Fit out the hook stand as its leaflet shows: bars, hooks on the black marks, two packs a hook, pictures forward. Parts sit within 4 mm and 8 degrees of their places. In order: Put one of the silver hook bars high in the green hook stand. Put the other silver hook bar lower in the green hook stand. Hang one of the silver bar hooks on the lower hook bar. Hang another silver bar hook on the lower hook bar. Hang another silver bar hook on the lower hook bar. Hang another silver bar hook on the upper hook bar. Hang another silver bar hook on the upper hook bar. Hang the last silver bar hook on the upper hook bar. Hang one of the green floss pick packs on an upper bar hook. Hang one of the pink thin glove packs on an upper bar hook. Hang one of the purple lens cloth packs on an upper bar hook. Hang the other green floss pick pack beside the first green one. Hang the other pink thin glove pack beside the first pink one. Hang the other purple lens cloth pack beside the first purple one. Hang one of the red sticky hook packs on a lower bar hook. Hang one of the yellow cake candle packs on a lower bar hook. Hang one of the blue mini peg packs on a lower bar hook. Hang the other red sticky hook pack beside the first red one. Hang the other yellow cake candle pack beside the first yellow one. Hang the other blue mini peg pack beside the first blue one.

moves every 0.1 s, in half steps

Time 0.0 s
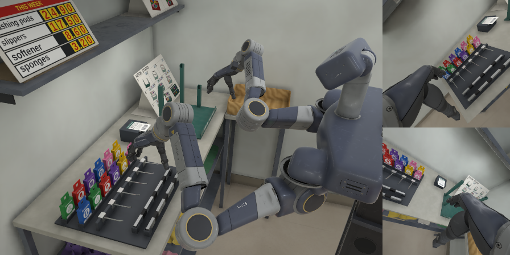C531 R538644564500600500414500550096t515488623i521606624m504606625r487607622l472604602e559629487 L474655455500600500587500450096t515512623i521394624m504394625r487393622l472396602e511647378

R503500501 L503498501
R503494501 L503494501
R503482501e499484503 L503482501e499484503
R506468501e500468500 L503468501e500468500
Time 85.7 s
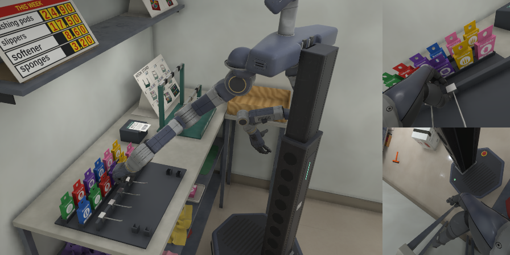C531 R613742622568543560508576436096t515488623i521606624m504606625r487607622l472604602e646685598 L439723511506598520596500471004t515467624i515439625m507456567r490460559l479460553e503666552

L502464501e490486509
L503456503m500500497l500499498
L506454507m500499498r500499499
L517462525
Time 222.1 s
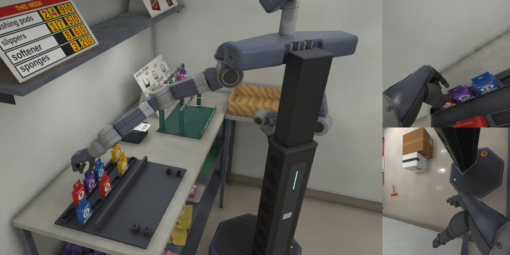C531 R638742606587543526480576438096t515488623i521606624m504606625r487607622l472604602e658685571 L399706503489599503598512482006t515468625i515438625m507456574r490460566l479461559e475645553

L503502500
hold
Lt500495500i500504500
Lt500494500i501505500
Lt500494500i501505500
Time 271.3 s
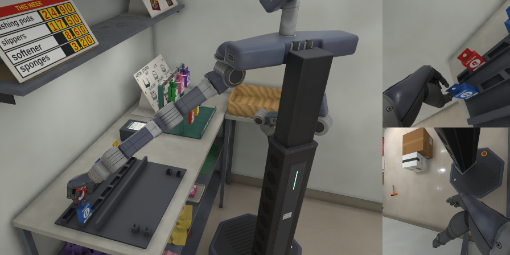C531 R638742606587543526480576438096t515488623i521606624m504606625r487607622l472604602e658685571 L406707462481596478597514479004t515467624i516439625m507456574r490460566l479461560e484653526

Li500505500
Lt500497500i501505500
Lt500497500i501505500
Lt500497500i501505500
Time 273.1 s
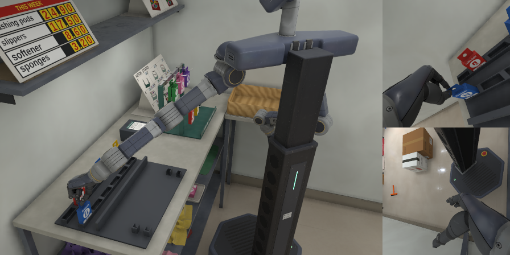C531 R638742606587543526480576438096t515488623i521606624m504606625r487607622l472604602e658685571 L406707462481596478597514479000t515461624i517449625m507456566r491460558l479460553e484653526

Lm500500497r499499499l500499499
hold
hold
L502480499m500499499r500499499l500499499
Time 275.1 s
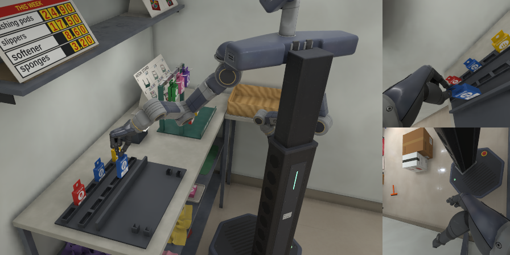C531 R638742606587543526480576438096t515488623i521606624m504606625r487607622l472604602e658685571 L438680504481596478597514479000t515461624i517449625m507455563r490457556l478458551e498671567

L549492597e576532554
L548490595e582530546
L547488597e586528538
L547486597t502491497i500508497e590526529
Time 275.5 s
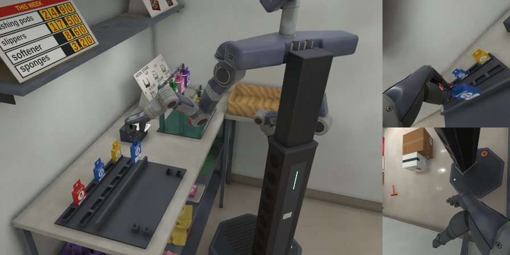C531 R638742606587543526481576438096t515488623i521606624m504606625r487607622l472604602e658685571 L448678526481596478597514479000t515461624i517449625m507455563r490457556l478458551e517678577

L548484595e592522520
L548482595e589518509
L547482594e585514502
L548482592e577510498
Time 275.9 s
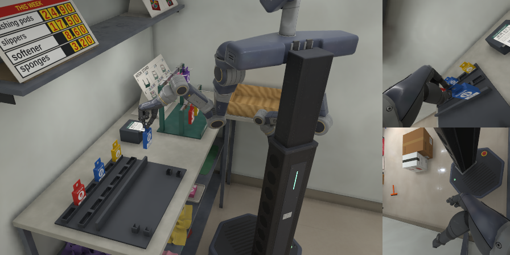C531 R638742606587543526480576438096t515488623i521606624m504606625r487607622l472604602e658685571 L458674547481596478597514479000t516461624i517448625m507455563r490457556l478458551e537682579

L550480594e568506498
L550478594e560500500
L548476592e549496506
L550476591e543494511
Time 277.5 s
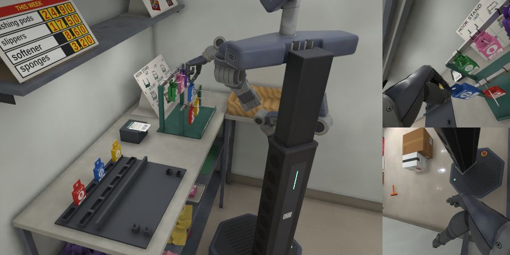C531 R639742607587543526480576438096t515488623i521606624m504606625r487607622l472604602e658685571 L507655629481596478597514479000t516461624i517448625m507455563r490457556l478458551e577665593

L564488582e542452519
L565494581e533458517
L565498581e518464519
L567504580e511466519
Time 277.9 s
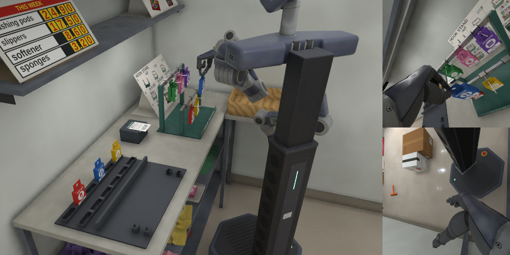C531 R639742607586543526480576438096t515488623i521606624m504606625r487607622l472604602e658685571 L521654648481596477597514479000t516461624i517448625m507455563r490457556l478458551e583655598

L567510580e508466519
L564522577e505468519
L561536574e500470518
L554554567e494478518
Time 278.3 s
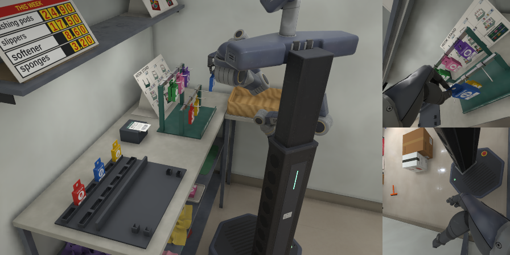C531 R639742607586543526480576438096t515488623i521606624m504606625r487607622l472604602e658685571 L536659666481595477597514479000t516461624i517448625m507455563r490457556l478458551e584647602

L543568561e488484517
L524584550e480496517
L505594540e475504513
L489594527
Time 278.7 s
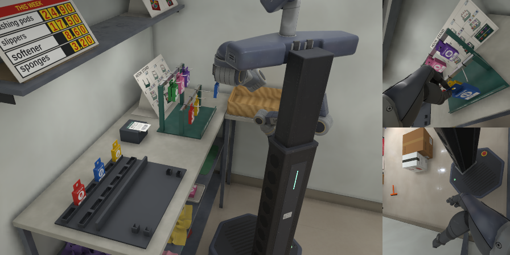C531 R639742607586543526480576438096t515488623i521606624m504606625r487607622l472604602e658685571 L542677678481595477597514479000t516461624i517448625m507455563r490457556l478458551e580646606

L480584517
L479564509
L484542503
L490518501
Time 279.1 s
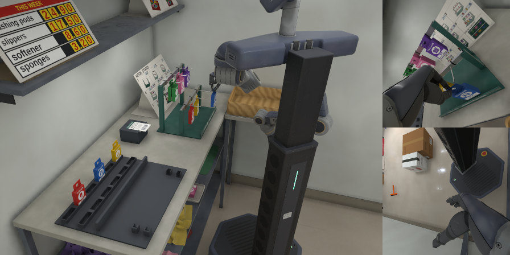C531 R639742607586543526480576438096t515488623i521606624m504606625r487607622l472604602e658685571 L538691681482596477597514479000t516461624i517448625m507455563r490457556l478458551e575649607

L496504498t500491497
hold
hold
hold
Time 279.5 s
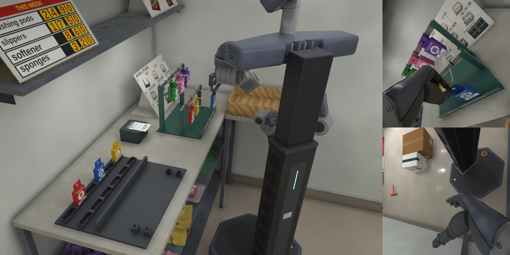C531 R639742606586543526480576438096t515488623i521606624m504606625r487607622l472604602e658685571 L538692681482596478597514479000t515461624i517448625m507455563r490457556l478458551e575649607

hold
L498500494
hold
hold
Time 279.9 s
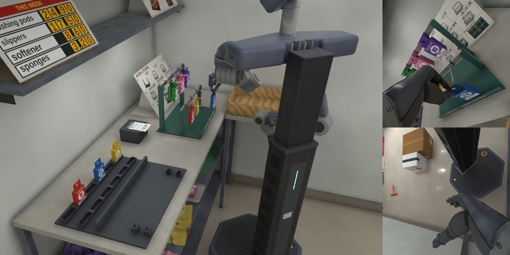C531 R639742607586543526480576438096t515488623i521606624m504606625r487607622l472604602e658685571 L538692681482596478597514479000t515461624i517448625m507455563r490457556l478458551e575649607

hold
L492500499502500499500
L484500500504498499500
L483502501504498499500
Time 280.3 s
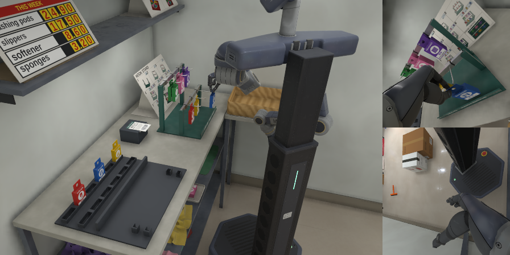C531 R639742607586543526480576438096t515488623i521606624m504606625r487607622l472604602e658685571 L536693681482596479597514480000t515461624i517448625m507455563r490457556l478458551e574650607

L486500502503498497500
L486500502
L484500503
L481504503
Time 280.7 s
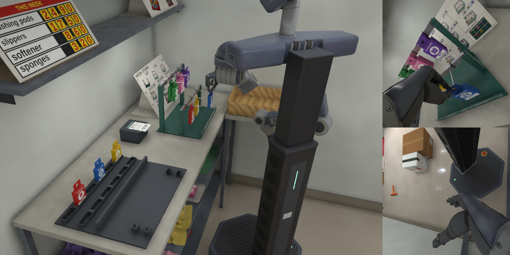C531 R639742607586543526480576438096t515488623i521606624m504606625r487607622l472604602e658685571 L533693682483597480597513481000t515461624i517448625m507455563r490457556l478458551e573650608

L477506504
L468504506
L461500509
L458500509
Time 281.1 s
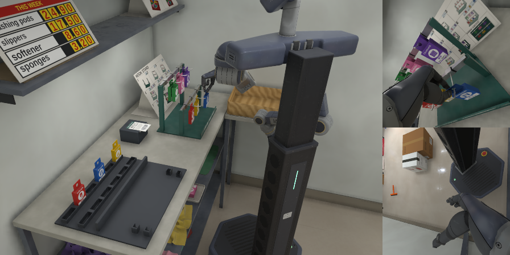C531 R639742607586543526480576438096t515488623i521606624m504606625r487607622l472604602e658685571 L526694684483597480597513481000t515461624i517448625m507455563r490457556l478458551e569649610

L461500509
L473502505502504499500
L486504502
L494502499500502500500
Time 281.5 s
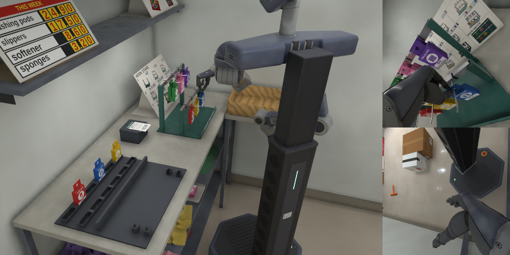C531 R638742607587543526480576438096t515488623i521606624m504606625r487607622l472604602e658685571 L520695686484597480597512479000t515461624i517448625m507455563r490457556l478458551e565649611

hold
hold
Lt501493498i501506498
Lt500498499i500502499
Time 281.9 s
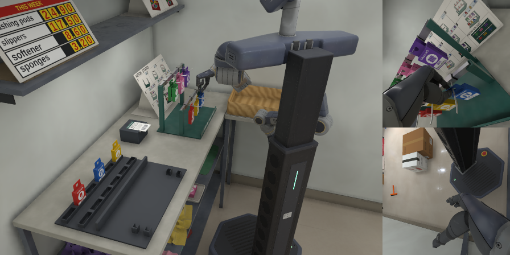C531 R639742607586543526480576438096t515488623i521606624m504606625r487607622l472604602e658685571 L520695686483597480597512479000t515461624i517448625m507455563r490457556l478458551e565649612

L500496497t500501500i500499500
L500494497t500502500i500498500
L500490497t500503500i499497500
L500486497t500504500i499496500
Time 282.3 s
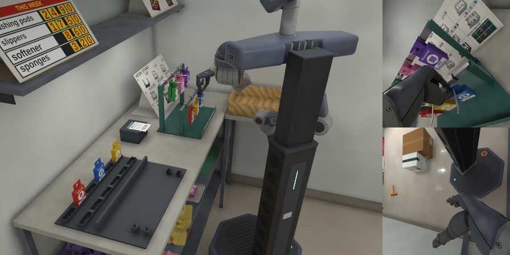C531 R639742607586543526480576438096t515488623i521606624m504606625r487607622l472604602e658685571 L520694686483597480597512479000t515463624i516446625m507455563r490457556l478458551e565649612

L499476496t500504500i499494500m500501505r500500503l500502504
L501468492t500502500i499495500m500501504r500501504l500501503
L507470474m500501507r500502507l501502506e528508484
L510474450t500502500i499496500r500501504
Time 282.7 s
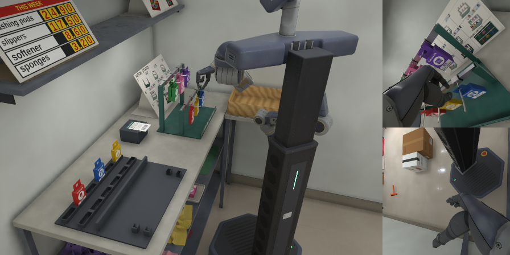C531 R638742607587543526480576438096t515488623i521606624m504606625r487607622l472604602e658685571 L520689684484597480597512479003t515466624i516441625m507456567r490459560l478460555e569649610

L507476424i500497500m499499504r500499503l500500503
L500476406m500500502r500500502l500500502
L491478398m500500502l500500502
L483482395m500500502e521548438
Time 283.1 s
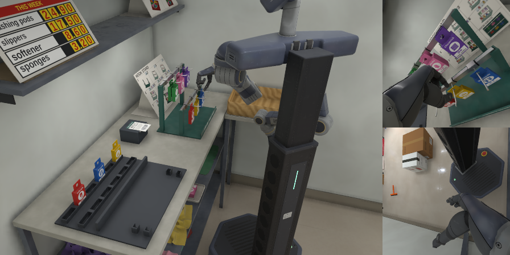C531 R639742606586543525480576438096t515488623i521606624m504606625r487607622l472604602e658685571 L521683665483597481597512478006t515468624i516438625m507456572r490459564l479461559e577661597

L473486395m500500502r500501502e514542442
L467488398
L461488400m500500501
L456490401
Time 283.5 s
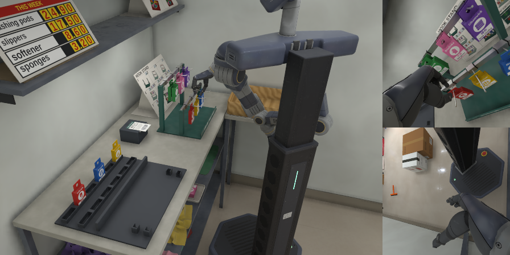C531 R639742606586543525480576438096t515488623i521606624m504606625r487607622l472604602e658685571 L514681643483597481597512478006t515468624i516438625m507456574r490460566l479461559e578671584

L451492403
L446494404497500503500
L443494407e476528462
L443494410
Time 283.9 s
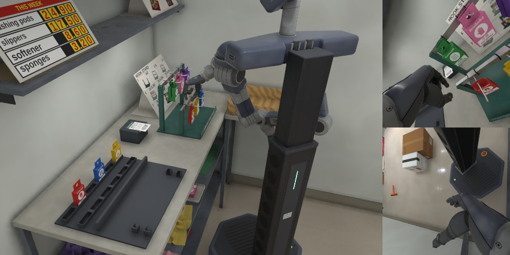C531 R639742606587543525480576438096t515488623i521606624m504606625r487607622l472604602e658685571 L502679621483596480597513478006t515468624i516438625m507456574r490460566l479461559e573679574

L441496411
L437498412
L435500413
L434500414
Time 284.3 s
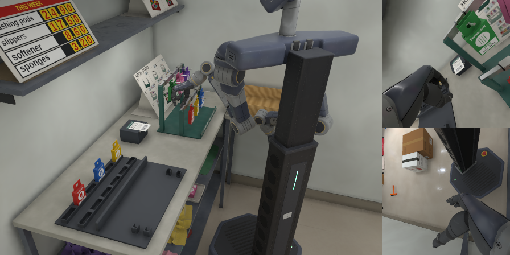C531 R638742606587543526480576438096t515488623i521606624m504606625r487607622l472604602e658685571 L488679602483596480597513478006t515468624i516438625m507456574r490460566l479461559e565684567

L434500417498498501500e470512486
L434502417e474508493
L432502419e472506500
L431504417e471502512
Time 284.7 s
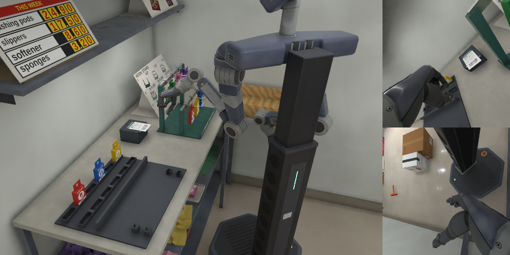C531 R638742606587543526480576438096t515488623i521606624m504606625r487607622l472604602e658685571 L473680584483596479597513479006t515468624i516438625m507456574r490460566l479461559e558686565

L431504417e468498527
L431506420e458494540
L429506421e446490548
L430508423e435486547
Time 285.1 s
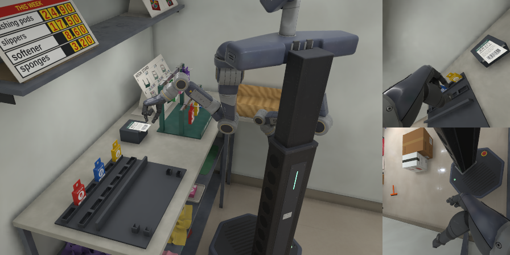C531 R638742606587543526480576438096t515488623i521606624m504606625r487607622l472604602e658685571 L457681566483596479597513479006t515468624i516438625m507456574r490460566l479461559e548684574

L428508422e425484542
L428508422e416480531
L429510421e413478521
L429512421e413478508
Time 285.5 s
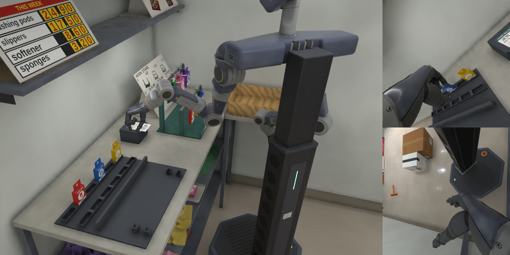C531 R638742606587543526480576438096t515488623i521606624m504606625r487607622l472604602e658685571 L441683549483596479597513479006t515468624i516438625m507456574r490460566l479461559e529679582

L429512421e412474498
L430512423500500503500e414472488
L433512423e420472479
L432514421498500501500e423472468
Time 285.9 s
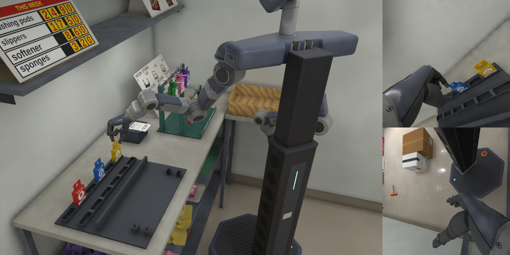C531 R638742606587543526480576438096t515488623i521606624m504606625r487607622l472604602e658685571 L425686531482596479597513479006t515468624i516438625m507456574r490460566l479461559e509673579

L432516421e428470461
L435516422e433468454
L438516419e438468448
L439518418e443466441
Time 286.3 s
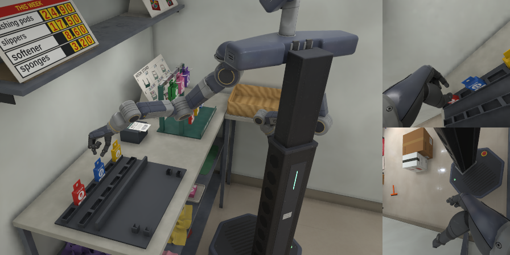C531 R638742606587543526480576438096t515488623i521606624m504606625r487607622l472604602e658685571 L410691512482596479597513479006t515468624i516438625m507456574r490460566l479461559e493666568

L441520417e449464436
L444522417e455464428
L453524422497500503500e465468427
L462522430
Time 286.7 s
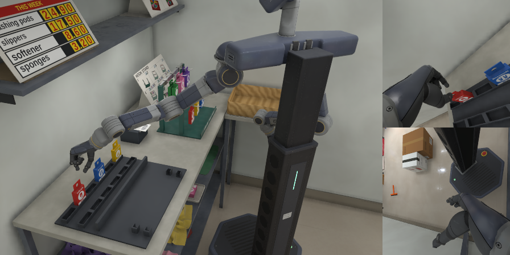C531 R638742606587543526480576438096t515488623i521606624m504606625r487607622l472604602e658685571 L398696493482596479597514479006t515468624i516438625m507456574r490460566l479461559e483658552

L472518448
L485514466
L493508485
hold
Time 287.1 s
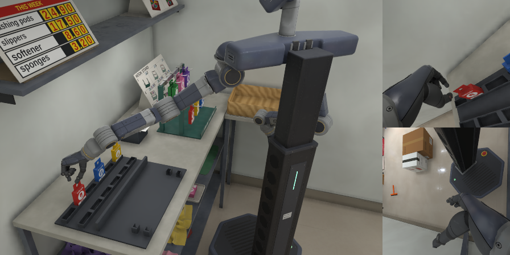C531 R638742606587543526480576438096t515488623i521606624m504606625r487607622l472604602e658685571 L394700484481596478597514479006t515468624i516438625m507456574r490460566l479461559e481654542

hold
hold
hold
hold
L504498502
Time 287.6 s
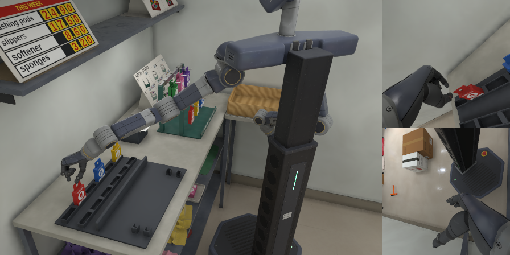C531 R638742606587543526480576438096t515488623i521606624m504606625r487607622l472604602e658685571 L394700485481596478597514479006t515468624i516438625m507456574r490460566l479461559e481654543

L505498503
hold
hold
hold
L502512499
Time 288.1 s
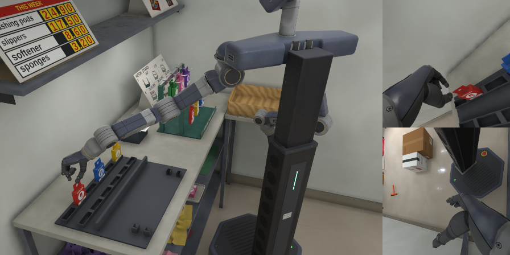C531 R638742606587543526480576438096t515488623i521606624m504606625r487607622l472604602e658685571 L394700485481596478597514479006t515468624i516438625m507456574r490460566l479461559e481655543

L502526499
L503530500
L503526500
L502516499
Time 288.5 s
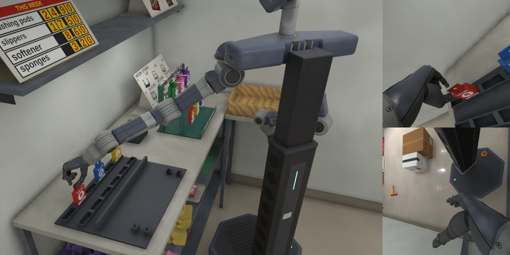C531 R638742606587543526480576438096t515488623i521606624m504606625r487607622l472604602e658685571 L394706485481596478597514479006t515468624i516438625m507456574r490460566l479461559e482656542

hold
hold
Lt500497500i500504500
Lt500496500
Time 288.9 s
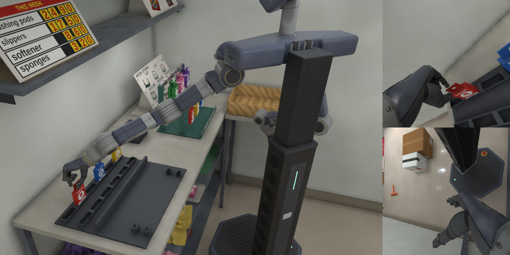C531 R638742606587543526480576438096t515488623i521606624m504606625r487607622l472604602e658685571 L394707485481596478597514479004t515467624i516439626m507456574r490460566l479461559e482656542

L503498500i500505500
Lt500496500i500505500
Lt500497500i500505500
Lt500497500i500505500
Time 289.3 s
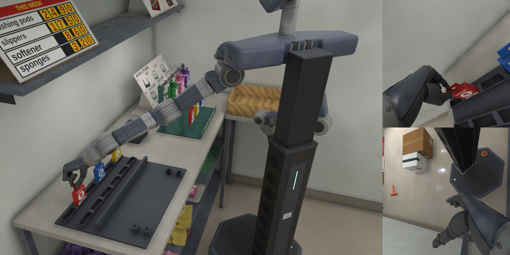C531 R638742606587543526480576438096t515488623i521606624m504606625r487607622l472604602e658685571 L394707485481596478597514479000t515463624i516445626m506456574r490460566l479461559e482656542

Lt500496500i501505499
hold
Lt501500500
Lt501496498i501506498m500500499r500500499l500500499
Lt501492497i501509497m500500497r500500497l501500497
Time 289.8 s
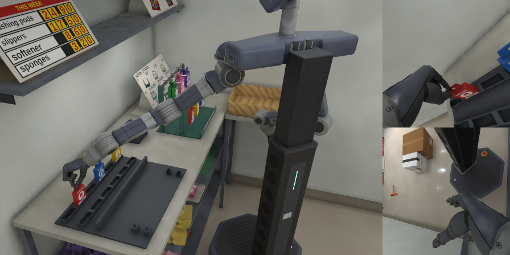C531 R638742606587543526480576438096t515488623i521606624m504606625r487607622l472604602e658685571 L394707485481596478597514479000t515462624i517448625m506456574r490460566l479461559e482656542

hold
Lm500500497r500500497
Lm500500497r500500497l500500498
Lm500500497l500500498
L503496500m500500497r500500497l500500498
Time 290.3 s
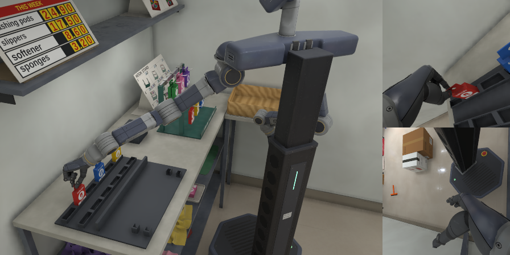C531 R638742606587543526480576438096t515488623i521606624m504606625r487607622l472604602e658685571 L394707485481596478597514479000t515461624i517448625m506456569r491460561l479461555e482656542

L503488500m500500497r500500497l500499498
L503476500
L502466499m500500497r500499498l500499498
L502462499
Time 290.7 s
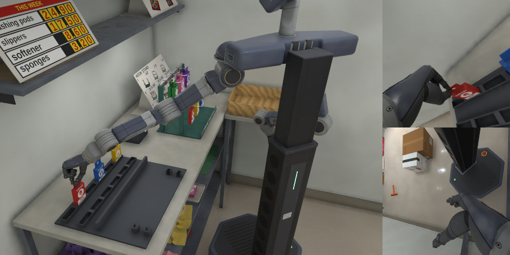C531 R638742606587543526480576438096t515488623i521606624m504606625r487607622l472604602e658685571 L394703485481596478597514479000t515461624i517448625m507456566r491460558l479460553e482655543

L503464500
L503472500m500499498r499499499l500499499
L503484500
hold
